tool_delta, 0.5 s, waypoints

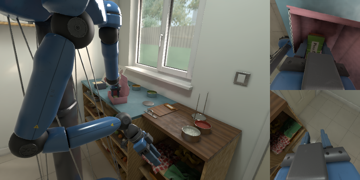R 119 486 495, 69 71 -16, -15 -9 -99, 39. L -175 566 1378, 0 100 -1, 91 1 42, 51. Base. Camera 1416, 2 33 94, 100 -5 0

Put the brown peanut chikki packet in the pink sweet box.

R500500500 L500500500500500500517 B500500500
